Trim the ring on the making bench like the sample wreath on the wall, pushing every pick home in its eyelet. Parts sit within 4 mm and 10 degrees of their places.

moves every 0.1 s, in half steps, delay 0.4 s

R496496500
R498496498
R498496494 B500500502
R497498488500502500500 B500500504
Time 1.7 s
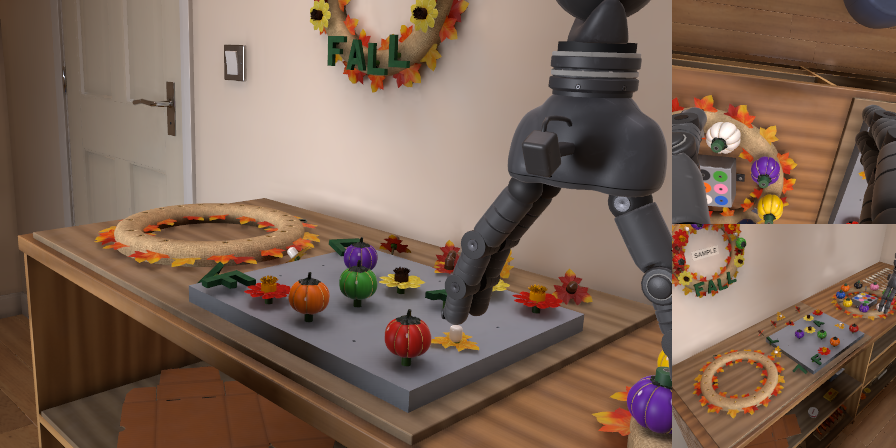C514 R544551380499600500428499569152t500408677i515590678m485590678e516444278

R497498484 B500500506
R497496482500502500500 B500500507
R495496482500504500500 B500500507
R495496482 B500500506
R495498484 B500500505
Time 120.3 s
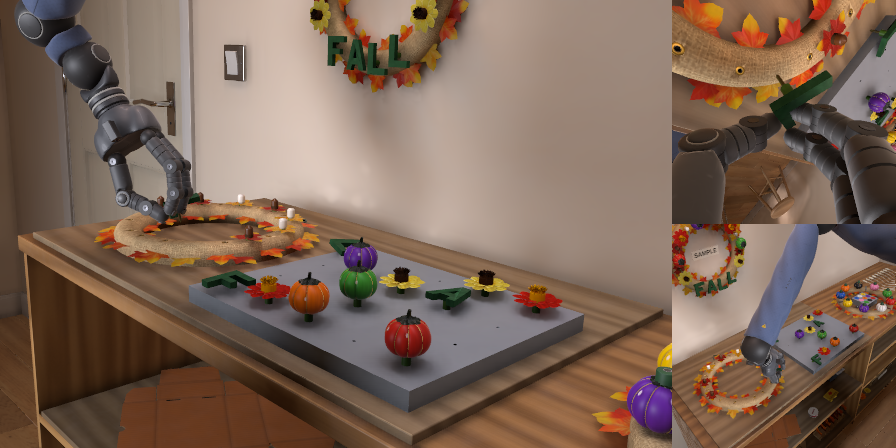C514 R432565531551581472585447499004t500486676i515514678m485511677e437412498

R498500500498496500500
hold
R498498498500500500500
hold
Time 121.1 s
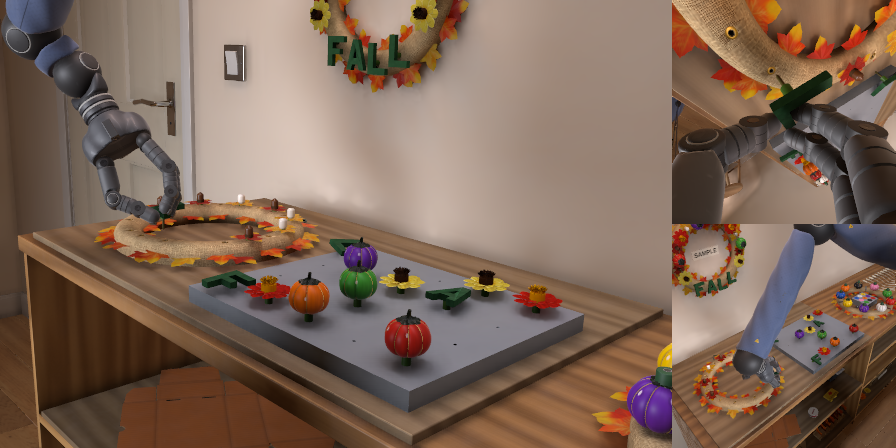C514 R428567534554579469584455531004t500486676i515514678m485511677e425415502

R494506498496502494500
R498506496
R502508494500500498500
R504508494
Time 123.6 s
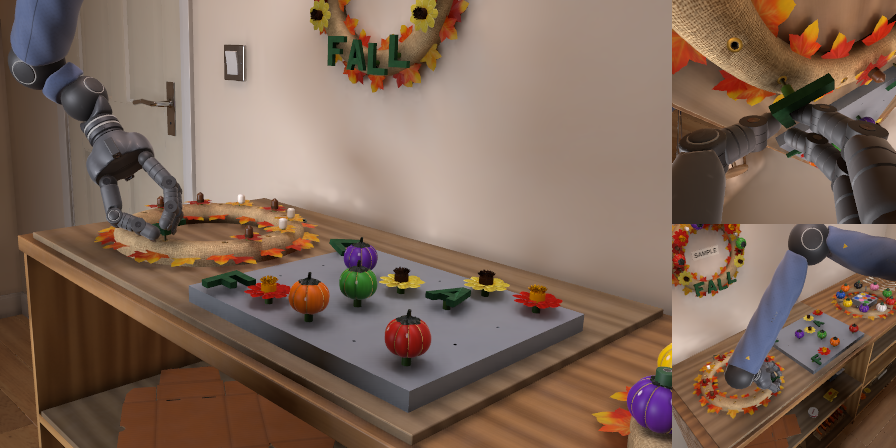C514 R428574533554572456584455530004t500486676i515514677m485511677e419427506

hold
Rt500501500i500499500
Rt500499500i500499500
Rt500498500i500502500m500502500
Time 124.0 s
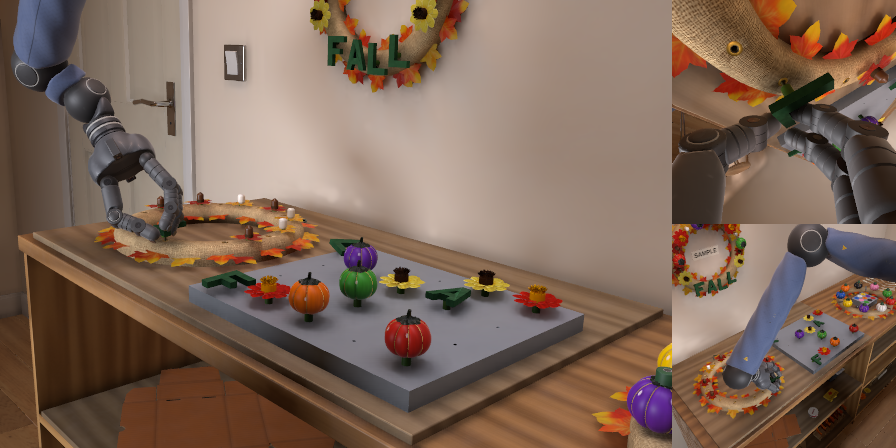C514 R428574533553572456585456529004t500486676i515514677m485511677e419428506

Rt500497500i500503500m500503500
Rt500496500i500505500m500505500
Rt500495500i500505500m500506500
Rt500496500m500506501
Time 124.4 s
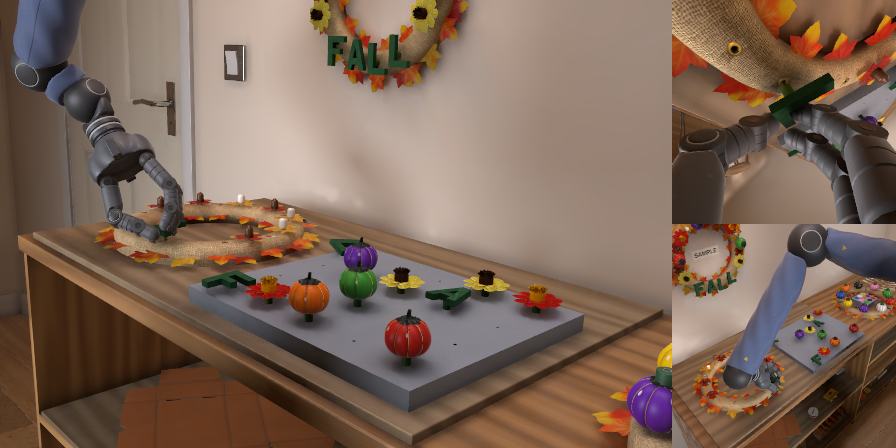C514 R428574533553572456585456529005t500485677i515514678m485511677e419428506

Rt500497500
hold
hold
R500492498m500501500
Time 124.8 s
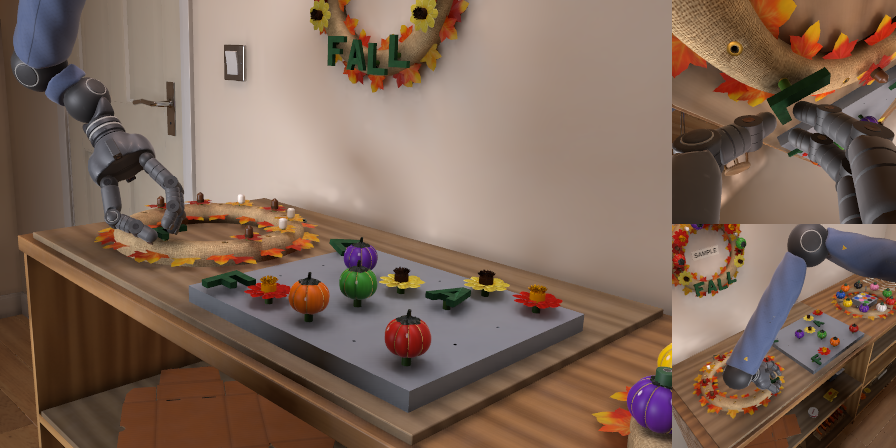C514 R428574533553572456585456529015t500480677i515519678m485517677e419428506

R500484498
R498478498
R498476498
R494482500
R484492507e492514504
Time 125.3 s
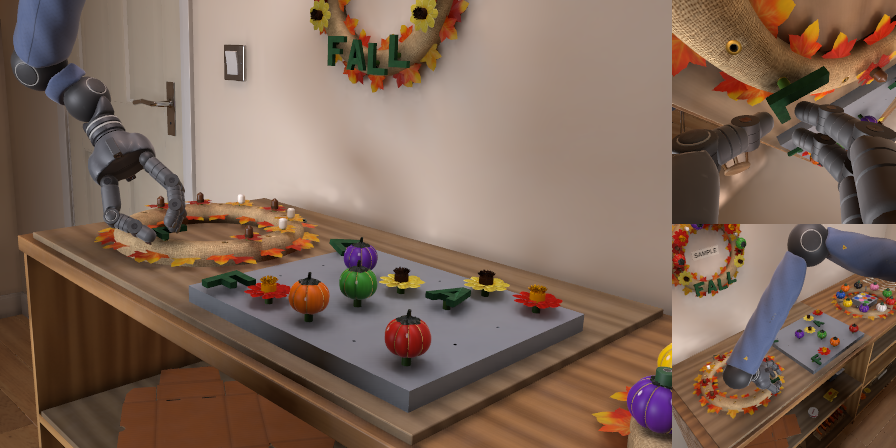C514 R428573533553572456585456529019t500478677i515520678m485520678e419428506

R477498513e496532508
R475502513e494534508
R482508509e492534508
R492514502
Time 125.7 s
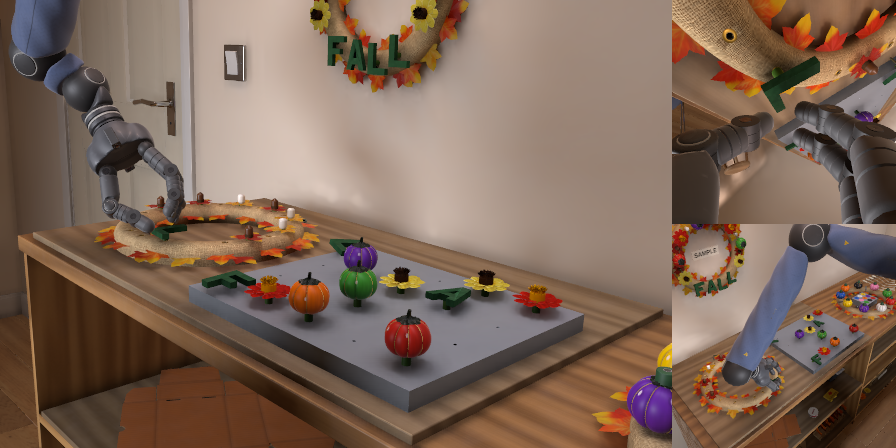C514 R428569534553572456585456529020t500478677i515520678m485520678e419425505

R498516498
R500514498
R500514496i500500501
R502516496
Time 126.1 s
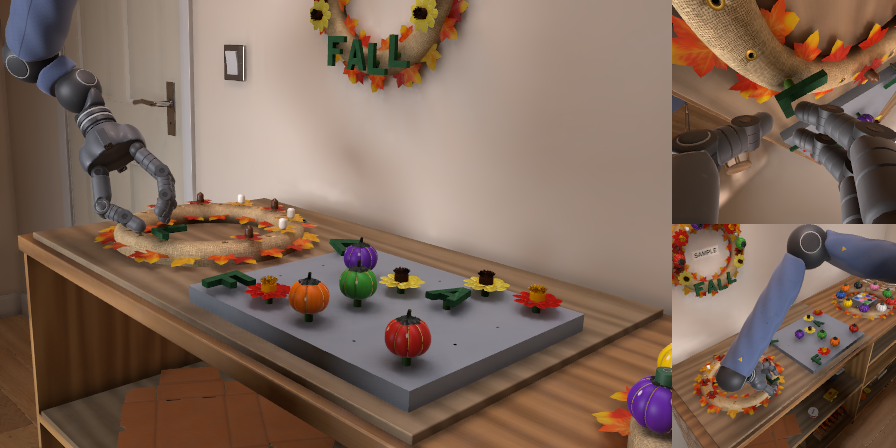C514 R424571537553572456585456529020t500478677i515520678m485520678e418430507

R504516498
Ri500497501
R506516498
hold
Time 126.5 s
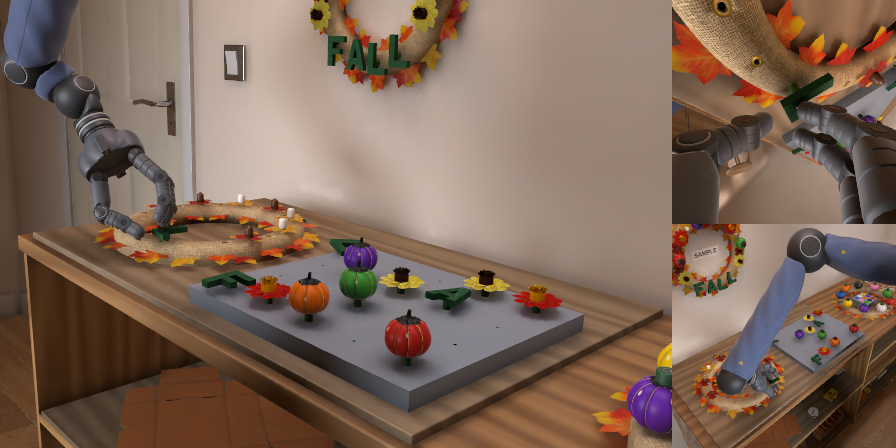C514 R423573536554572456584455529021t500478677i515523677m485520678e417432507

Ri500496502
R504510498t500491500i500507502m500510500
R502498500t500482500i500518502m500518500
R502486500t500477500i500526502m500523500
R500472498i500523500
R504458496500500504500i500510499
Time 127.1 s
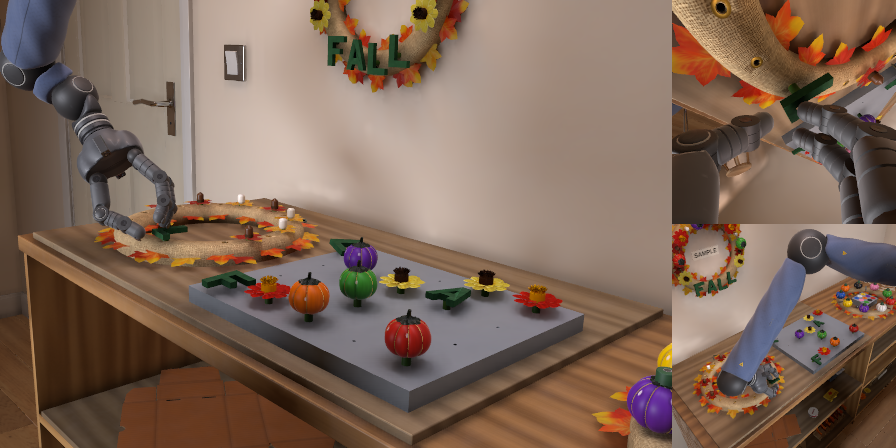C514 R423573536555572456584453528021t500478677i515522677m485520678e417433507

R516454495502500506500i500501499
R544454500506498508500
R578458504511498511500
R604466507513498517500e610436459
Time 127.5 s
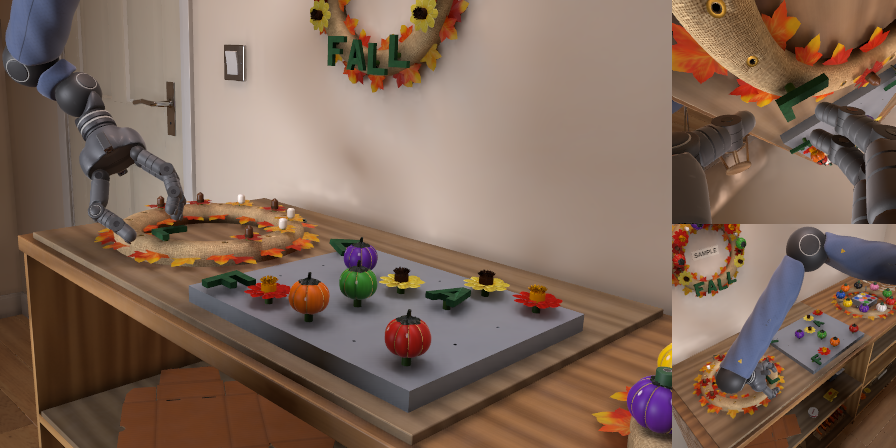C514 R424571537553572456585455529064t500456677i515544679m485541678e418430507

R614474506515498521500e622438448
R618480506519496523500e637448437
R616488504521496523500
R620492506521496523500
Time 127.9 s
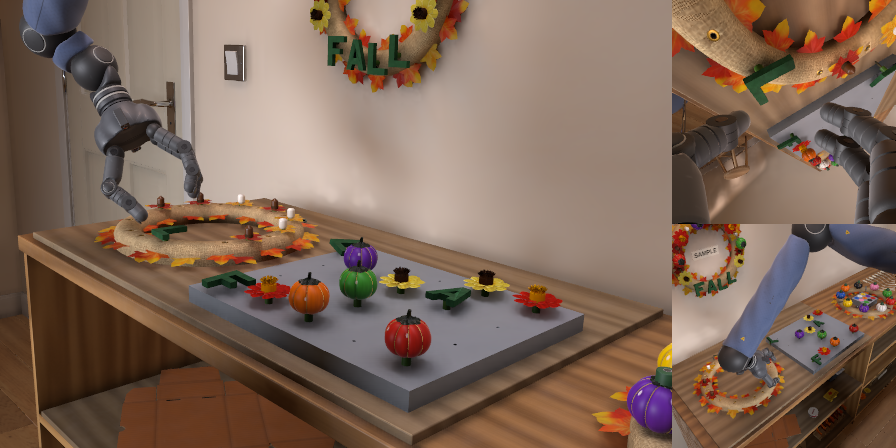C514 R433562537550577460587459528069t500454677i515546678m485544678e431419502

R622498506521496523500
R625504508521496523500
R620514506521496523500
R618520506519496521500
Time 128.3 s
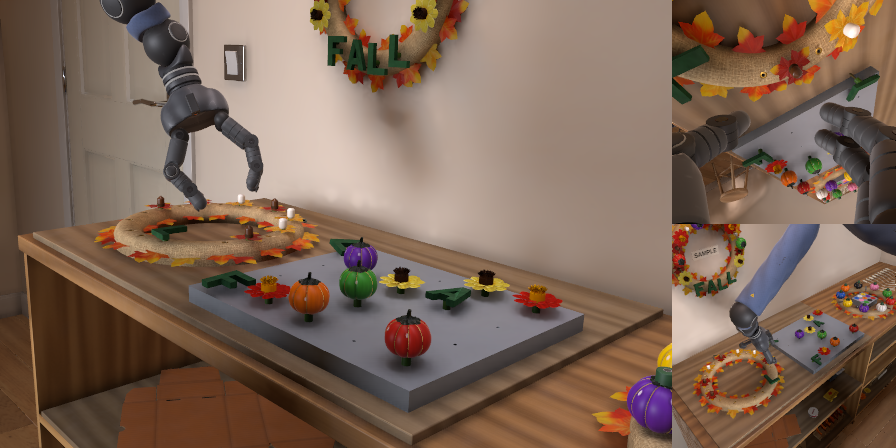C514 R457559540537588471592470526069t500454677i515546678m485545678e458407489

R600528503517496515500e605550431
R576534502513496511500e595572441
R548536502508498508500e576578456
R528532501506500504500e553568471
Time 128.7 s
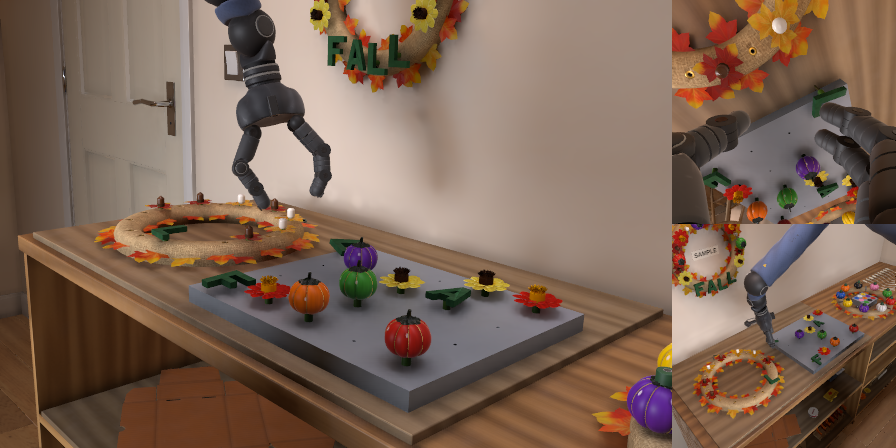C514 R484560542522597486595482525069t500454677i515546678m485545678e487406471

R510516498504500502500e527542487
Re510518496
R494496500
hold
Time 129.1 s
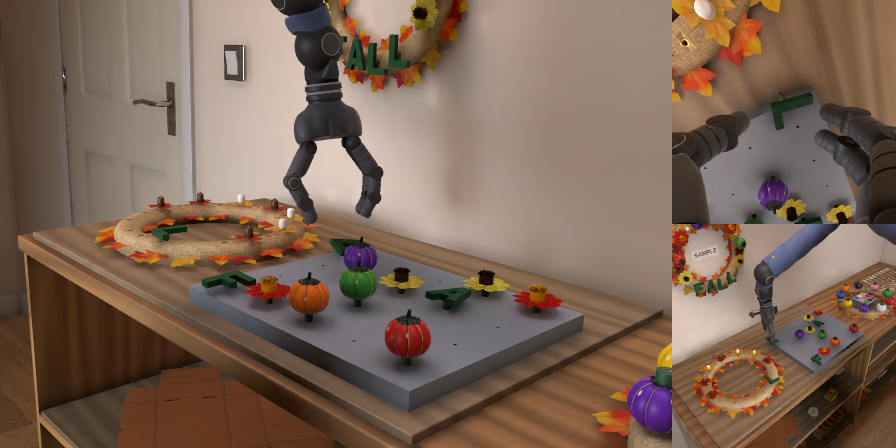C514 R501568543512599495596490525069t500454677i515546678m485545678e506417458

hold
hold
hold
R496496500
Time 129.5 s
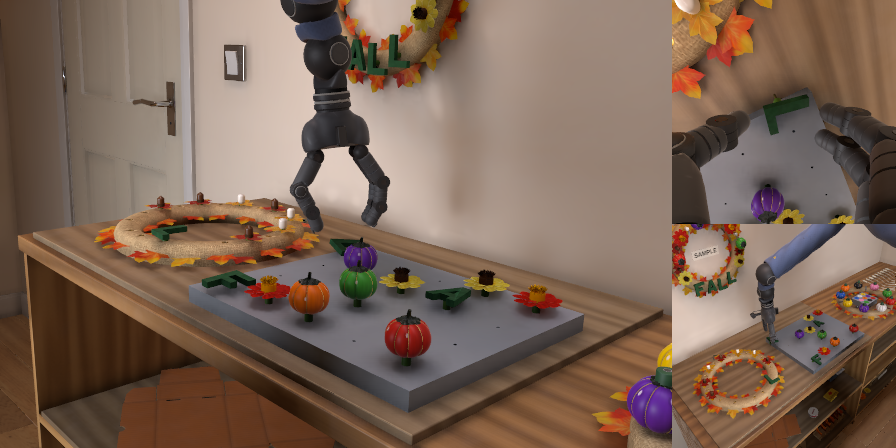C514 R503570543511599497596490525069t500454677i515546678m485545678e510422455

hold
hold
hold
R504512500498502504500
R508526500496504510500
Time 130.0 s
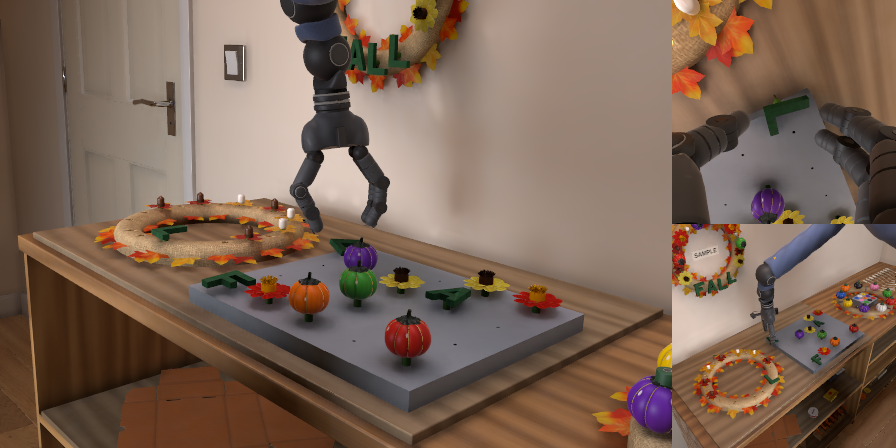C514 R503570543511599497596490525069t500454677i515546678m485545678e510422456

R508536498496504510500
R504532498498502506500
R502522498
R498512498
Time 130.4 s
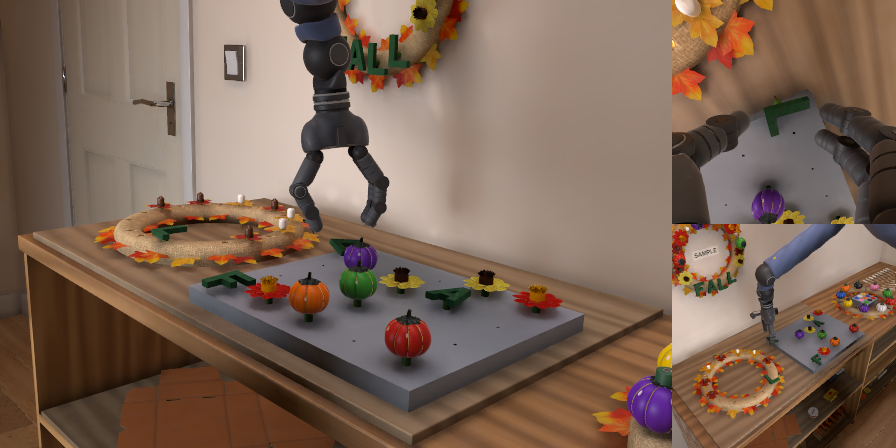C514 R503571544510599496597492525069t500454677i515546678m485545678e510423456

R496506498
hold
hold
hold
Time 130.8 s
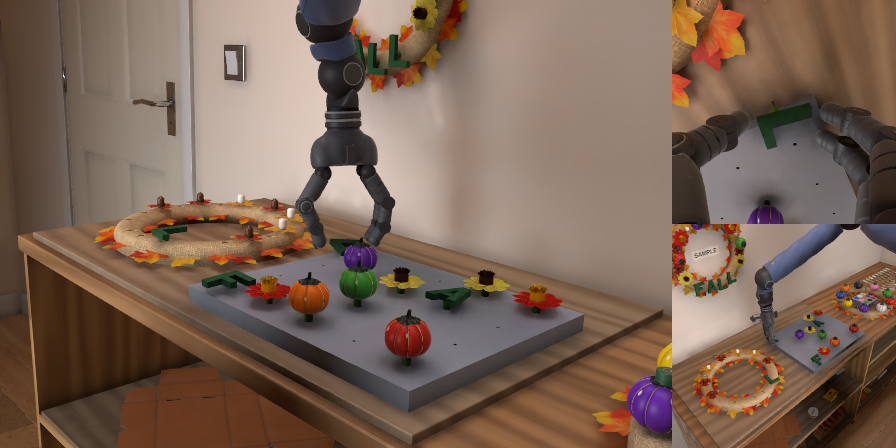C514 R505578543504600494597497523069t500454677i515546678m485545678e511429457

Rt500505500i500495500m500495500
hold
Rt500505500i500495500m500495500
Rt500505500i500495500m500495500
Rt500501500i500499500m500499500
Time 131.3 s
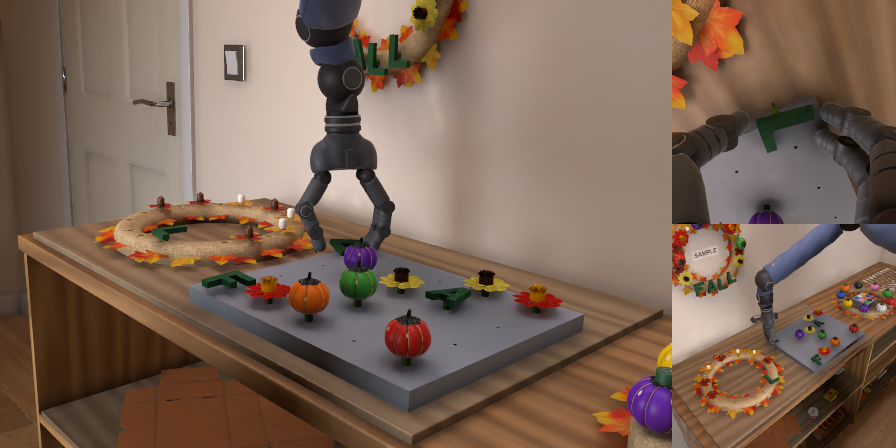C514 R504579543504600494597497523069t500454677i515546678m485545678e511430457

Rt500503500i500497500m500498500
Rt500503499i500497499m500498499
hold
Rt500503500i500497500m500498500
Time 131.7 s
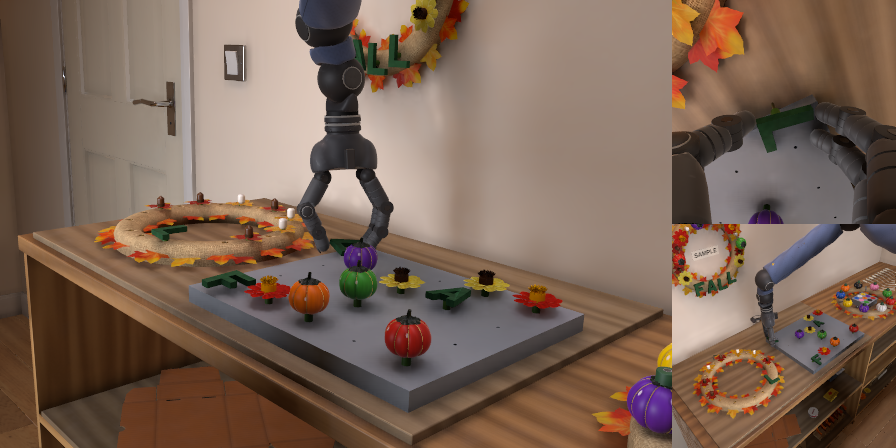C514 R504579543504600494597497523057t500460677i515540678m485539678e511430457

Rt500502500i500497500
hold
Rt500502500i500496500m500498500
R498492500
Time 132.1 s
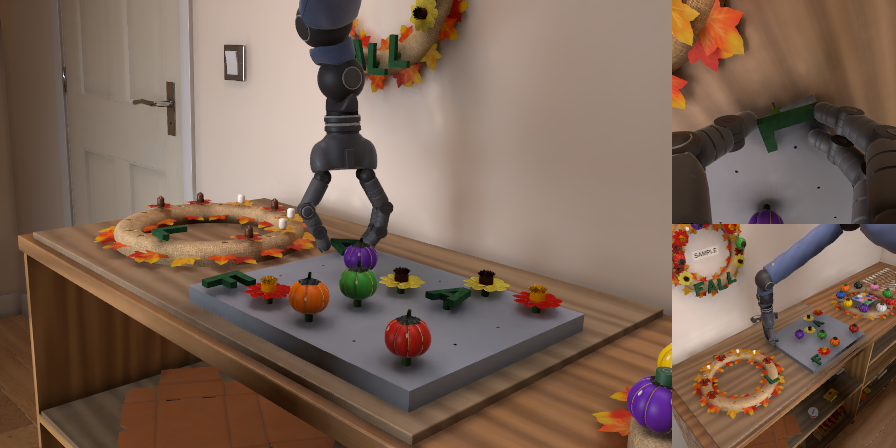C514 R504579543504600494597497523053t500462676i515539678m485537677e511430457

R498482500t500503500
R498468498
R496452498
R488446499
R476446501500498498500
R448452503498496496500
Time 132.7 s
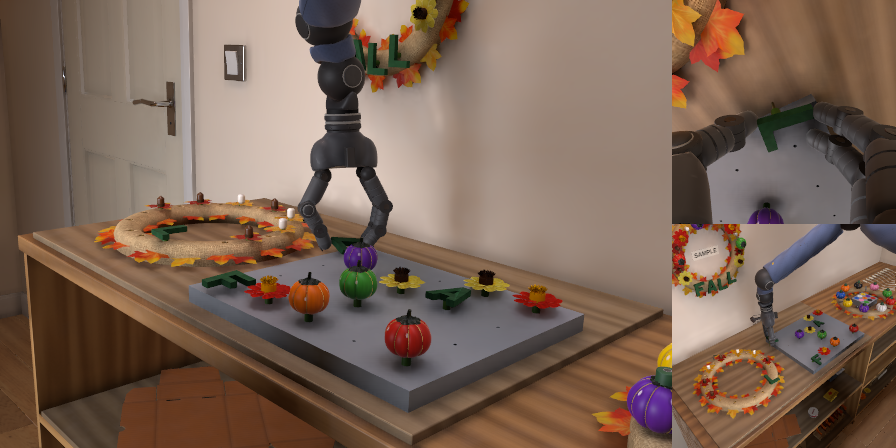C514 R505578544504600494597497523052t500462677i515539678m485535678e511429457

R414458506496494494500
R384464510496492490500
R368472510495490488500
R362480511495488486500
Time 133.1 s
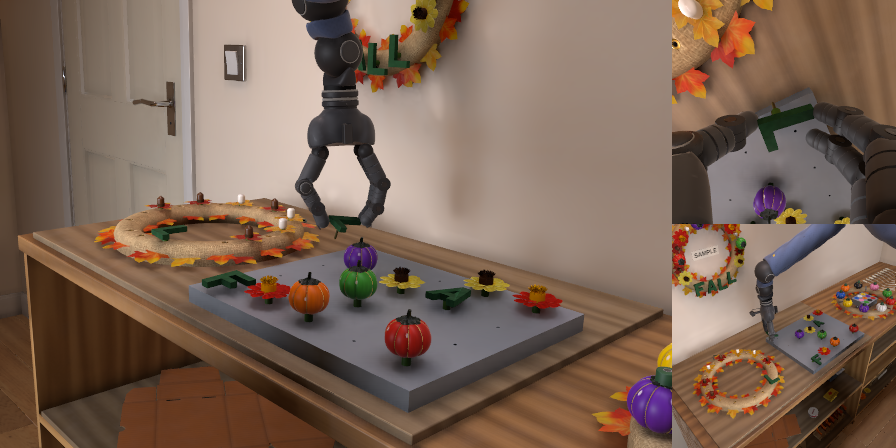C514 R502568543505600495597496524052t500463677i515539679m485535678e511422455

R360488511495488486500
R360494511495488486500e404492577
R362498509495490488500e398498577
R362502509493490488500e394506575
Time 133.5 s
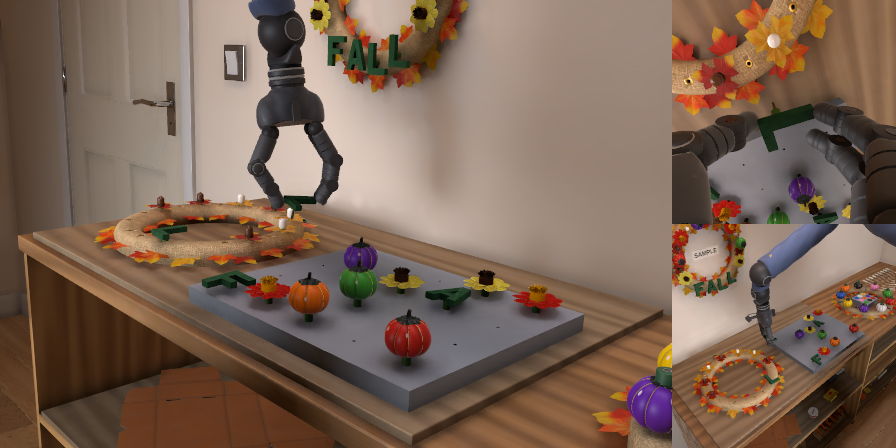C514 R481561545512599493595491530052t500463677i515539679m485535678e501415463

R362508511493490488500e389514573
R376514510494490490500e395522565
R394518507496492492500e410524552
R422524504498496494500i500496499m500499500e434528539
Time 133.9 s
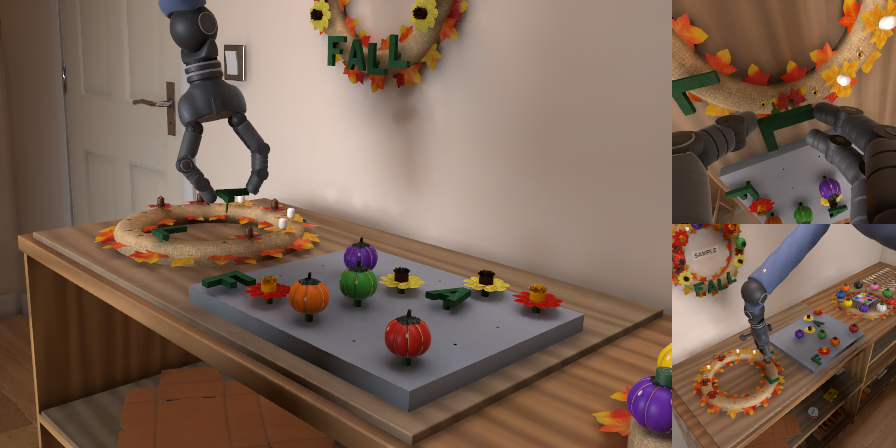C514 R452559547522597491591482538052t500463677i515539679m485535678e481412478

R450528502500496498500e455530528
R472522501
R490508500500500500500
hold
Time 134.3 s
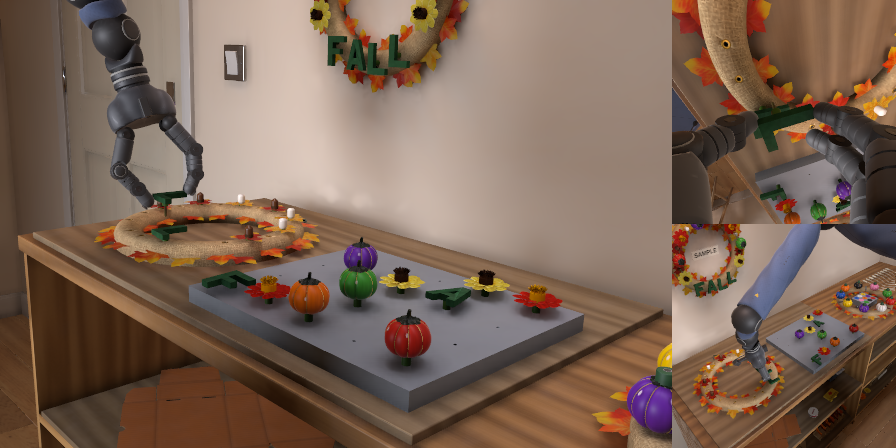C514 R426562549530595489586478545052t500463677i515539679m485535678e459415492

hold
hold
hold
R492502496500500498500
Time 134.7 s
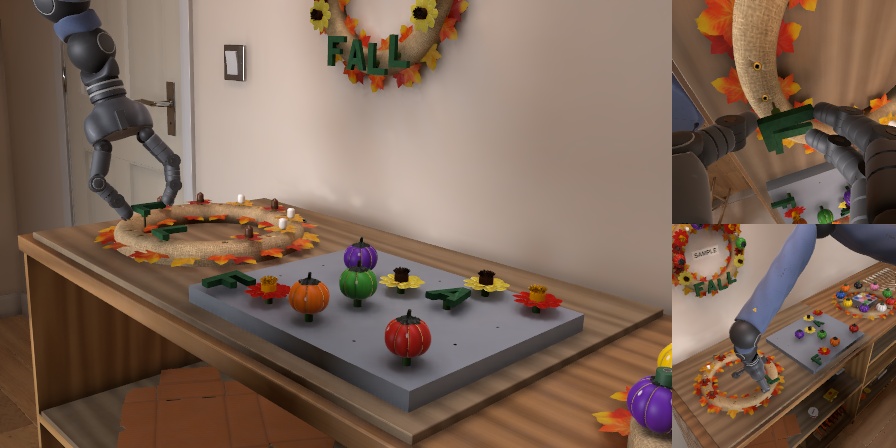C514 R419567550532594489585477547051t500463677i515539678m485534678e452419496

R486506497500498496500
R484506497500498494500
R488502497
R494504496
R500506496
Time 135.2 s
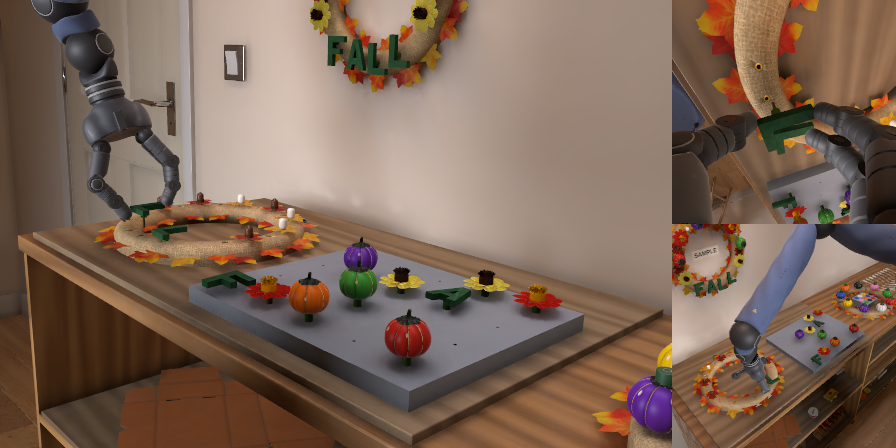C514 R418567549532594489585476547051t500462677i515539678m485534678e452419496

R502506496
R502508494
R500510496
R500510498
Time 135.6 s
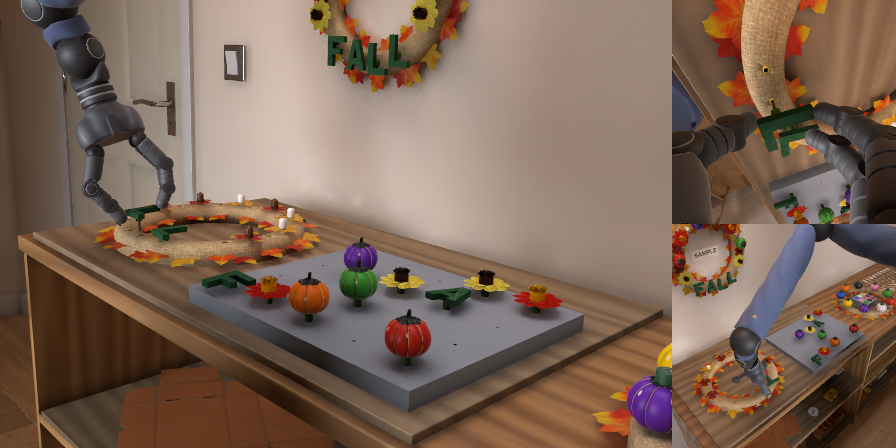C514 R417569549534593489584474547051t500462677i515539678m485534678e449420498

hold
hold
R496498498
hold
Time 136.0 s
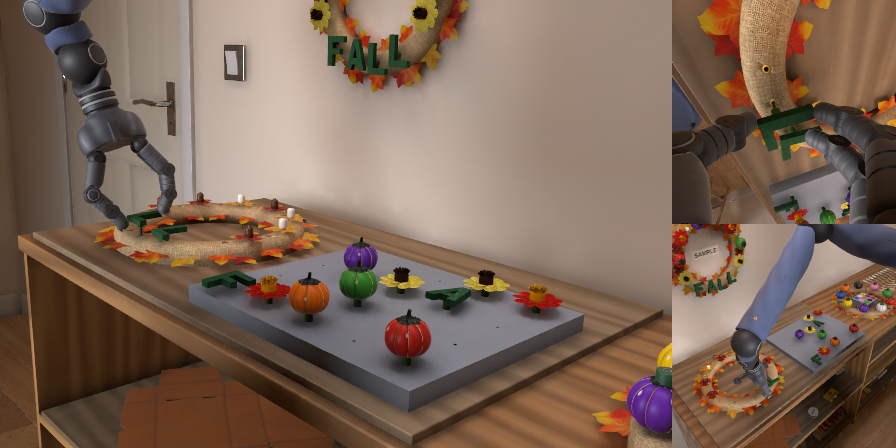C514 R418571548534593489584474547051t500462677i515539678m485534678e449422498

hold
hold
R498504502496502496500
R496508502492502496500
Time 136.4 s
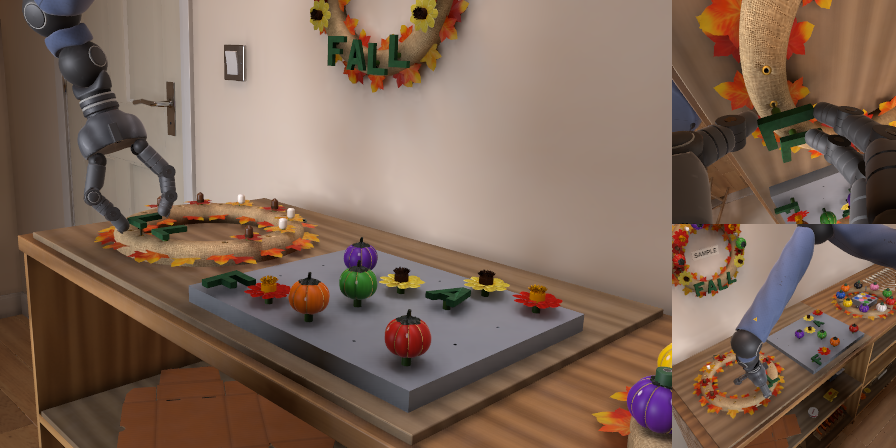C514 R418572548534593489584474547051t500463677i515539678m485534678e449422498

R494506502
R498500500498500498500
hold
R498498498
hold
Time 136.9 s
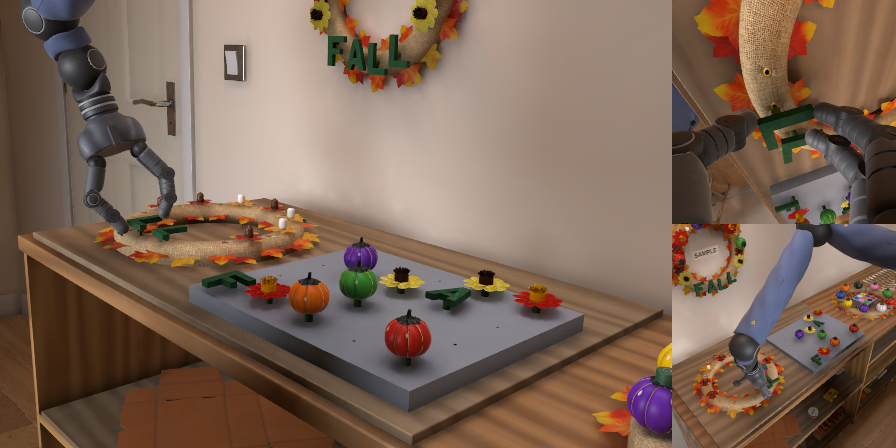C514 R417573548536592486584475547051t500463677i515539678m485534678e446424499

hold
Rt500501500i500498500
Rt500499500i500499500
Rt500498500i500502500m500502500
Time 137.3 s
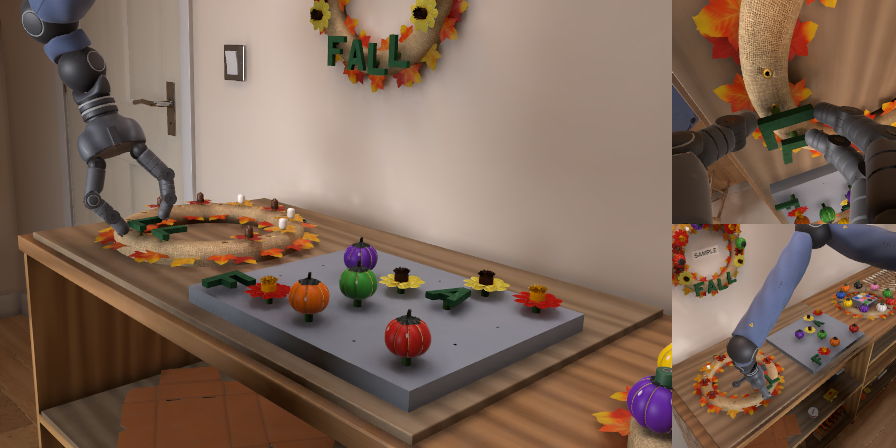C514 R417573548536592485584474547051t500463677i515539678m485534678e445425500

Rt500497500i500503500m500503500
Rt500496500i500504500m500505500
Rt500493500i500506500m500508500
Rt500495500i500503500m500507500
